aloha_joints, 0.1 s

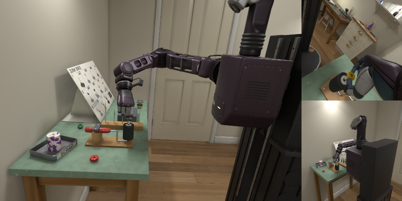R joints 96 39 -105 99 128 -57 -64, 439 -38 111, 0 3 -100, -33 94 3, 9, tips 15 24 90, 15 53 92, 5 38 53, -8 35 47, -18 35 43. Torso joints 604. Base. Camera 338 602 400, 3 -95 -30, -100 -5 7
[1.679, 0.678, -1.824, 1.730, 2.227, -0.988, -1.110, 0.12, 0.015, 0.024, 0.090, 0.015, 0.053, 0.092, 0.005, 0.038, 0.053, -0.008, 0.035, 0.047, -0.018, 0.035, 0.043, 0.604, 0.000, 0.000, 0.000]

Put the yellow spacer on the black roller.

[1.672, 0.679, -1.821, 1.723, 2.229, -0.994, -1.125, 0.00, 0.015, 0.029, 0.088, 0.016, 0.045, 0.088, 0.005, 0.037, 0.053, -0.008, 0.034, 0.048, -0.018, 0.035, 0.043, 0.604, 0.000, 0.000, 0.000]
